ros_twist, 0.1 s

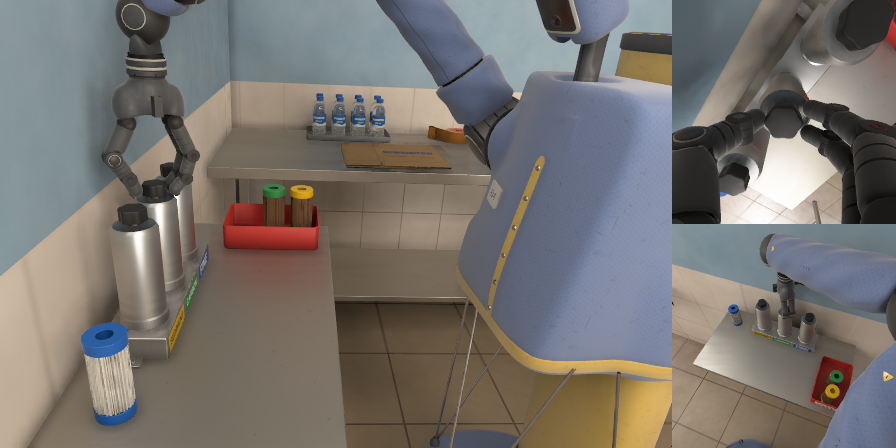R 778 -37 233, 3 0 -100, -87 -49 -3, 40, tips 0 -32 176, 15 30 178, -15 30 178. Base. Camera 583 807 511, -13 -91 -39, -99 12 5

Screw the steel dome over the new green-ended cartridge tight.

twist: {linear: {x: 0.006, y: -0.004, z: -0.002}, angular: {x: -0.01, y: 0.05, z: 0.02}}
gripper: {position: 0.018}
thumb: {thumb_x: 0.000, thumb_y: -0.013, thumb_z: -0.008}
index: {index_x: 0.000, index_y: 0.019, index_z: -0.005}
middle: {middle_x: 0.000, middle_y: 0.019, middle_z: -0.005}
cmd_vel: {linear: {x: 0.000, y: 0.000}, angular: {z: 0.00}}
